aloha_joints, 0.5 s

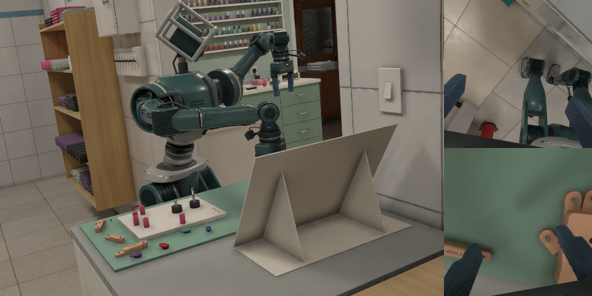R joints 90 41 -91 82 -90 89 39, 537 -238 83, 0 -1 -100, -3 100 -1, 82. L joints -9 121 37 124 -51 92 -133, 307 281 278, 0 0 -100, 0 -100 0, 110. Torso joints 384. Base. Camera 1290 -1471 529, -59 78 -22, 81 58 -11
[-0.155, 2.107, 0.638, 2.162, -0.887, 1.606, -2.320, 1.00, 1.566, 0.715, -1.589, 1.423, -1.572, 1.556, 0.679, 0.74, 0.384, 0.000, 0.000, 0.000]

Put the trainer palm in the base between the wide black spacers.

[-0.155, 2.108, 0.639, 2.163, -0.885, 1.606, -2.320, 1.00, 1.534, 0.280, -1.582, 0.785, -1.580, 1.533, 0.831, 0.74, 0.384, 0.000, 0.000, 0.000]
